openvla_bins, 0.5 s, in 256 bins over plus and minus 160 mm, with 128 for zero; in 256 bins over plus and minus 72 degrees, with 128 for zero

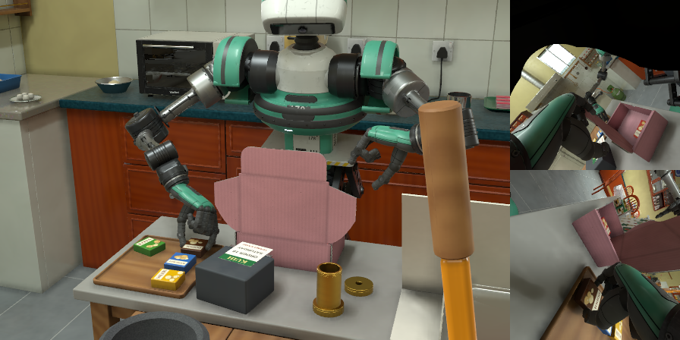R -135 168 1460, -10 99 -9, 96 8 -26, 29, tips 15 16 124, 15 77 125, 6 44 72, -10 40 64, -21 39 58. L 222 1 1284, -49 74 46, 57 67 -48, 38, tips 15 -10 125, 15 -83 126, 6 -43 74, -10 -40 66, -21 -39 60. Base. Camera 655, -1 -95 -32

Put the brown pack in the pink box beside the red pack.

139 75 127 128 146 134 36 128 130 128 128 126 128 128 128 124 128 128 124 128 128 125 128 128 128 128 128 128 102 128 128 128 128 128 128 128 128 128 128 128 128 128 128 128 128 128 128
